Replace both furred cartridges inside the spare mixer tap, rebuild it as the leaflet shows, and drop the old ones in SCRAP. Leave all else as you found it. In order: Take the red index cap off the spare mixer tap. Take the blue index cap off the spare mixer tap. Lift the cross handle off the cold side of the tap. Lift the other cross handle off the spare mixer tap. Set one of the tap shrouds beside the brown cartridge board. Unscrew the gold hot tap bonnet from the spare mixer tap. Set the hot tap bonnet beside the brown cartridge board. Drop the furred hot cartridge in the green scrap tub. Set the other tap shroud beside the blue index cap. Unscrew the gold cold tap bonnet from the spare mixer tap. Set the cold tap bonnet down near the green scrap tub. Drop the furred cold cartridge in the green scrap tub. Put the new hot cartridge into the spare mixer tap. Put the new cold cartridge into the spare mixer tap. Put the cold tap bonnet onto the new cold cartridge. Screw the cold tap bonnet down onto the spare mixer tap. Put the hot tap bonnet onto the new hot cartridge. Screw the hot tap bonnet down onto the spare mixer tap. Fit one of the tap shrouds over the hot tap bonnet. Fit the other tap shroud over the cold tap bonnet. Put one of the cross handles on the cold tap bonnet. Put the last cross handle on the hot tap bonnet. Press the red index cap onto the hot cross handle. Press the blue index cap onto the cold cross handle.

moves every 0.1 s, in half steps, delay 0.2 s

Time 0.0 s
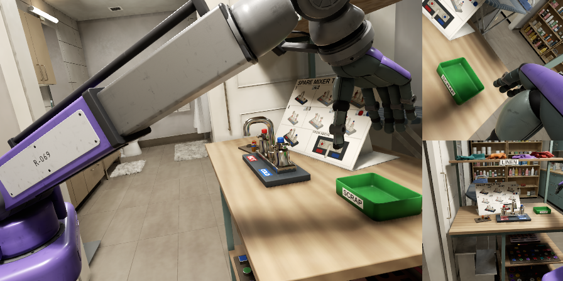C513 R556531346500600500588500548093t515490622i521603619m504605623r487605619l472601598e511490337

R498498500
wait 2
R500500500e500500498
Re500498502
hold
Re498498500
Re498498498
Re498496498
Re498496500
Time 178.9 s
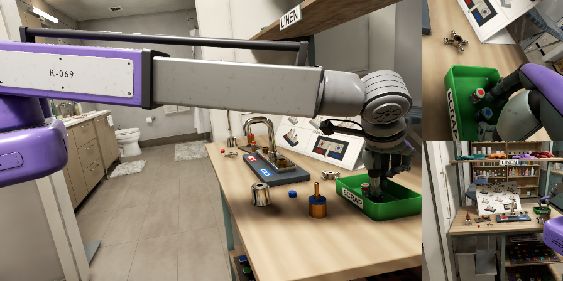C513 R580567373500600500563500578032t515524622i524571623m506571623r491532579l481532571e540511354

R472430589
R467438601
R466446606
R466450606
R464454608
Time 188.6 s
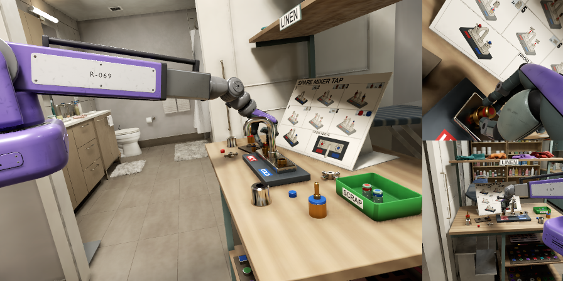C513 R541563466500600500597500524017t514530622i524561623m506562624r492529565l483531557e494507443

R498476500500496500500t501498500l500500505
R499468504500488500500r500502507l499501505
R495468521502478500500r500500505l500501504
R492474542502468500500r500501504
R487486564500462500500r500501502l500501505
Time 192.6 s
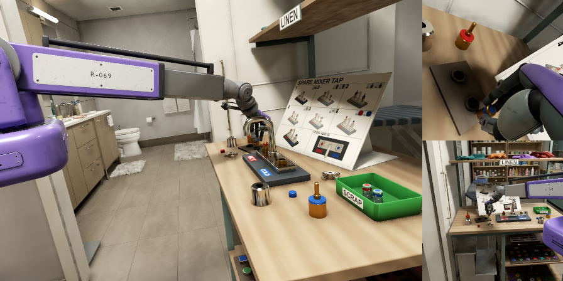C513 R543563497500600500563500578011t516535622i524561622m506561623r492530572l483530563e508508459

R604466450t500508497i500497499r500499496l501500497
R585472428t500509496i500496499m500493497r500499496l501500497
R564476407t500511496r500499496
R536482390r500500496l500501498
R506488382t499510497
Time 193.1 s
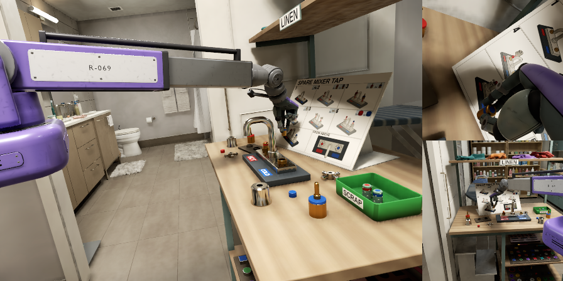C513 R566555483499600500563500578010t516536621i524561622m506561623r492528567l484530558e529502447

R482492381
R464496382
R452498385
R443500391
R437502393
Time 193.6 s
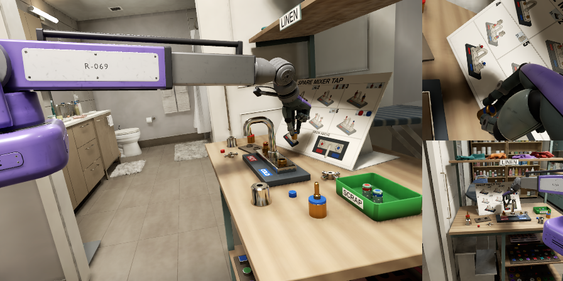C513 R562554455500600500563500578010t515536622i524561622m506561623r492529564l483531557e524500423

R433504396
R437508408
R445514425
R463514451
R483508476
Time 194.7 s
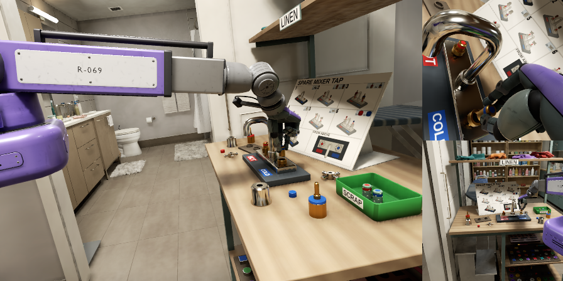C513 R545557429500600500563500578010t515536622i524561622m506561623r492529564l483531557e506502400

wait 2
R498502498502498498500
R498506498504498497500
R496510499506500497500
R498510498
R498512498504500499500
R500514498502500500500
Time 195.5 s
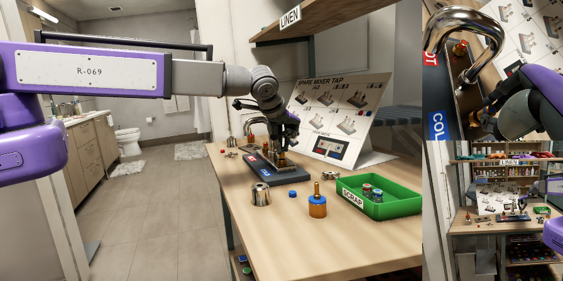C513 R545558429501600502563497578010t515536622i524561622m506561623r492529564l483531557e505504399

R498514498
R498512498m500492496r499500498
R498508500
hold
hold
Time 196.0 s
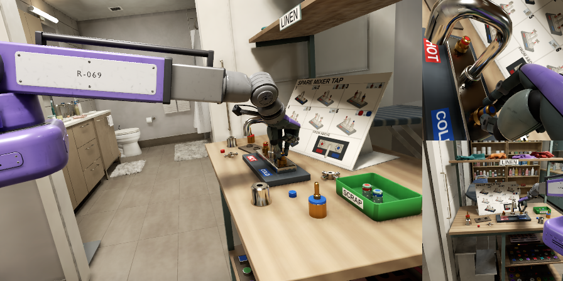C513 R545562429502600503563496578010t515535622i524561622m506561622r492529564l483531556e505508399

R500498498
hold
Rt500505499i499498500m500496499r500500499
R498500500t500499500i499500500m500499500r501500500
Ri500501500m500501500r499500500
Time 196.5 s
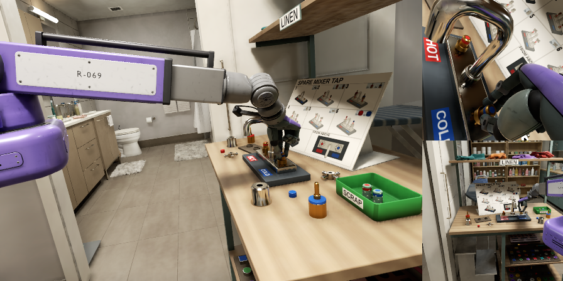C513 R545562429501600503563496578011t515535622i524561622m506561622r492529564l483531556e505508399

Rr499500500
R500500498t500500499i501501500m500501500
Rt500499500i500502500m500501500
Rt500495500i500505500m500505500l500500501
Rt500491500i500509500m500509500r500500503l499501504
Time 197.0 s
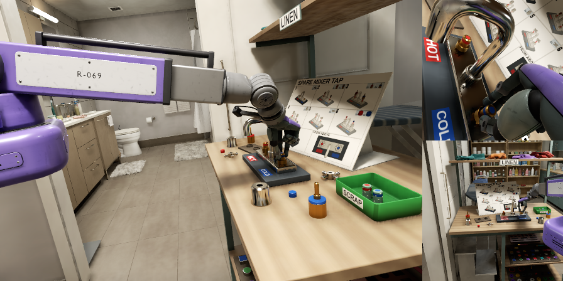C513 R545562429501600503563496578014t515533622i524562623m506563623r492529565l483531557e505508399

R500496498m500507500r500502510l500500505
R500490498l500500509
R499476492t500499500i500501500m500499500r500502508l500501507
R499460480t500497500i500503500m500503500r500501505l500501507
R501454451498500500500t500494500i500506500m500506500l500501505
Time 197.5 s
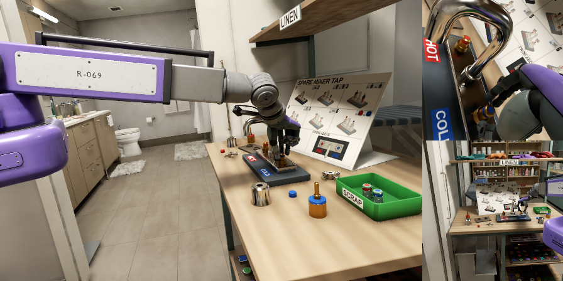C513 R545561428501600503563496578031t515525622i524571623m506571623r492530574l482531564e505508399

R505464415t500491500i500509500m500510500
R505478390m500507500
R506490380l500500501
R506496378498500500500i500501500l500500501
R506500380
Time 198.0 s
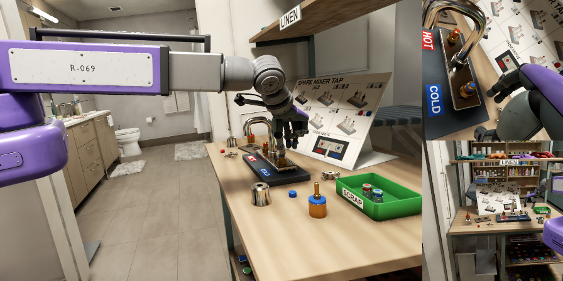C513 R546554408501600503563497578049t515516622i524580623m506580623r492531578l482532570e505500382

R506504378496500503500
R506508380
R507510390
R506512408496500501500
R504510437
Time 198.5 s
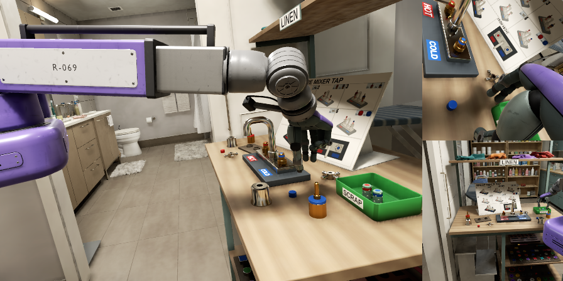C513 R547555379501600502563498578049t515516622i524580623m507580623r492531578l482532570e508501359

R500506470
hold
hold
hold
hold
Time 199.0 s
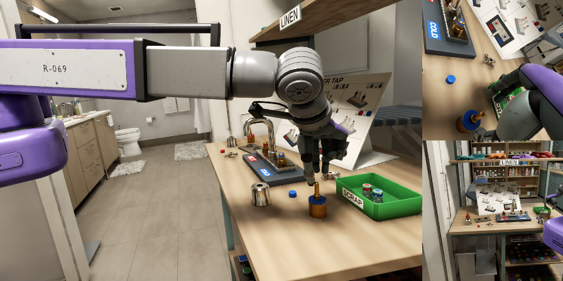C513 R547556371500600500563500578049t515516622i524580623m506580623r492531578l482532570e508502352

R500522500
R500544500
R498560500
R498558500t500502500i500498500m500498500
R498548500t500505500i500494500m500495500
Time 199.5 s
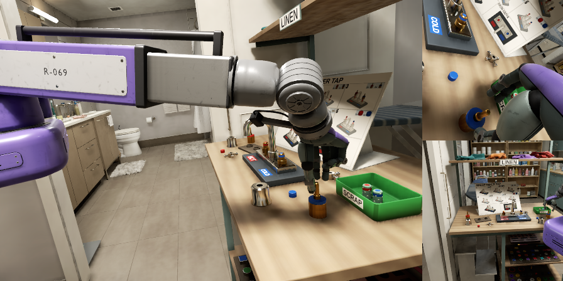C513 R547562371500600500563500578049t515516622i524580623m506580623r492531578l482532570e509506352

R500536500
R500518500i500495500m500495500
Ri500495500m500495500
R498500500i500496500m500495500
Rt500503500i500496500m500495500
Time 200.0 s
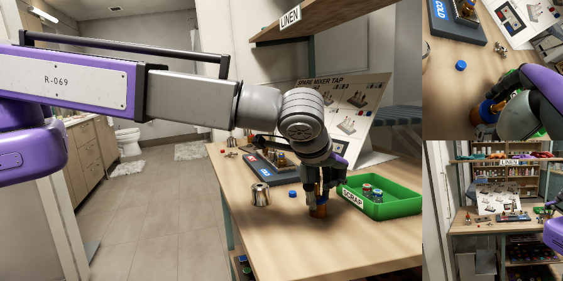C513 R547571371500600500563500578038t515520622i524573623m506573623r492531578l482532570e509515352

Rt500504500i500496500m500495500
Rt500504500i500496500m500495500
Rt500504500i500495500m500501500
Rt499500500i500498500m500499500
Rt500509498i499497499m500495498r500500499l501500500
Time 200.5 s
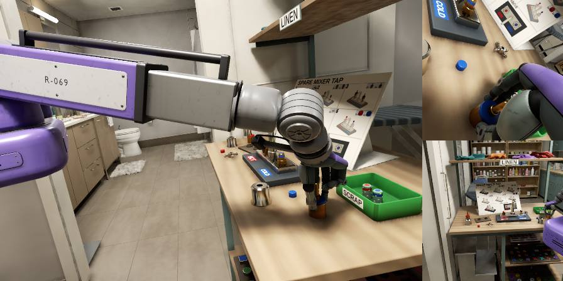C513 R547572371500600500563500578030t515523622i524567623m506568623r492531578l482532570e509515352

R500494500500498500500t501513497i499495499m500492498r500499496l501499496
R500488500500496500500t501512497m500494498l502499496
R499478510500490500500t501513497i499494499m499494498r500499496l502499496
R498472527500478500500t502514496i499493498m499492497r500499496l502500496
R497464551500470500500r500499496l501499496
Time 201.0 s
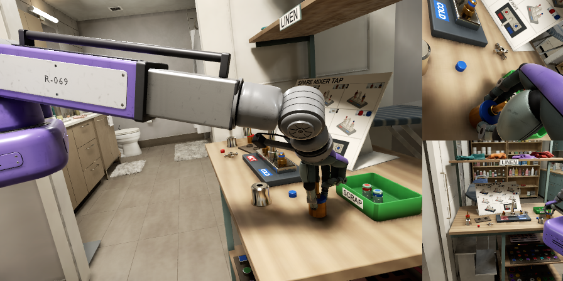C513 R547570372500600500560500580028t515524622i524567623m506567623r492530575l483531566e510513353

R494456577500464500500t502516495i499492498m500491497r500499496l501499496
R493452598500464500500t501518495i499491498m500490497r500499496l500499496
R494452606500466500500t501520494i499489498m500489497r500499496
R494454608500470500500t501521493m500488496r500499496
R495456610502472500500i498489498r500499496l500501499
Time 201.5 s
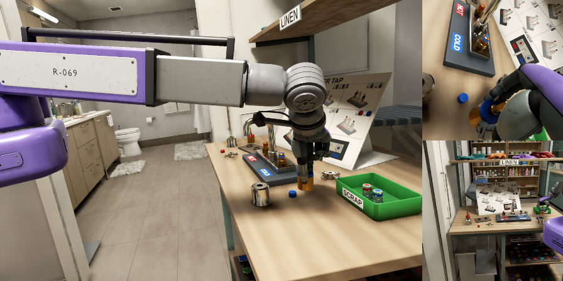C513 R547560390500600499536500593027t516525622i524566623m506567623r492528569l484530560e515505366

R493460612502470502500t502522493l501501499
R493464612502468502500r500500497l501501499
R494468608502466500500
R493476600502464500500
R496488577502466500500
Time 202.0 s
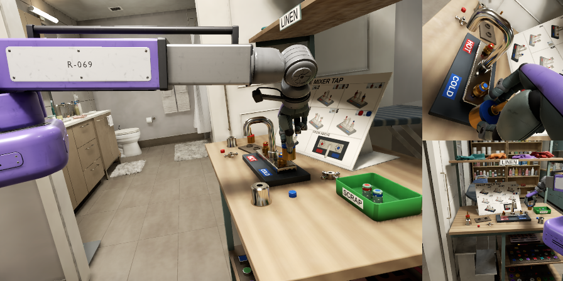C513 R545551417500600500510500599027t515525622i524566623m506567623r492528566l484531557e521498388

R498500547500470500500
R499506520500458500500
R499504504500432500500
R500500500502410502500
R500496500502400502500
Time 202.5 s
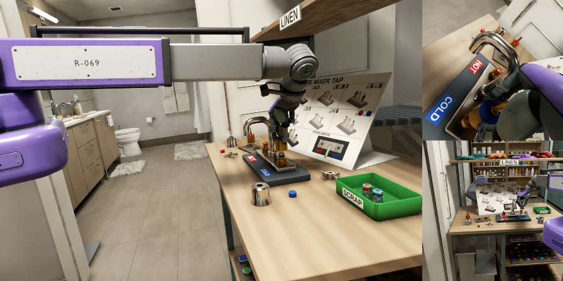C513 R545551429501600499473501596027t515525622i524566623m506567623r492528566l484531557e531498400

R500496500500418502500
R500496498500456500500
R498498498500486500500
hold
R498498498
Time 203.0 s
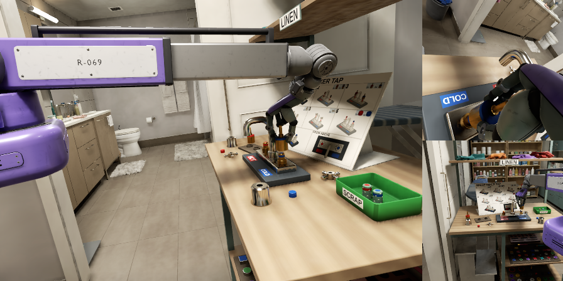C513 R545550429500600500428500570027t515525622i524566623m506567623r492528566l484531557e543498407

hold
hold
hold
R497498496
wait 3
R498506500
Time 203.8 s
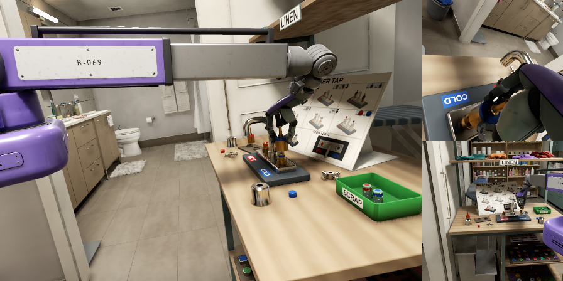C513 R545551429500600500428500570027t515525622i524566623m506567623r492528566l484531557e543498407

R496516503502500502500
R496528503
R498532500502500500500
R500530498
R498522498
R498510498
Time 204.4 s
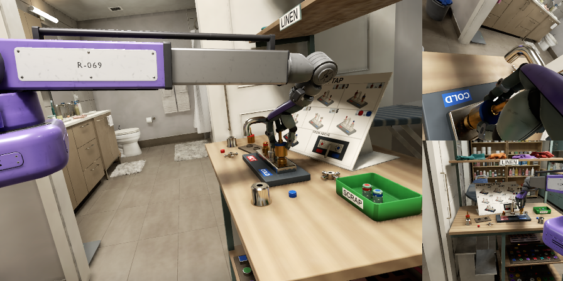C513 R545557429500600501428499570027t515525622i524566623m506567623r492528566l484531557e543504407

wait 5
R498496500
hold
hold
R498496500500508500500
R498496500500514500500
R498496500500520500500
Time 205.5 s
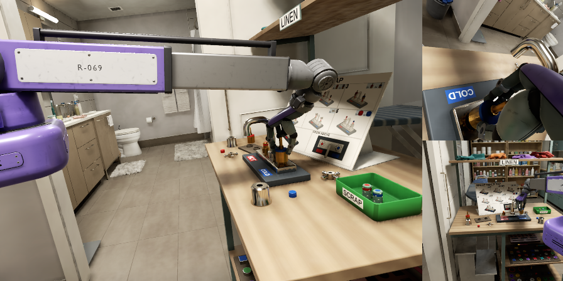C513 R545559429500600502428499570027t515524622i524566623m506566623r492528566l484531557e543505407

R498496500500526500500
R500496500500558500500
R500496500500594498500
R500496500502616498500
R498496500502622498500
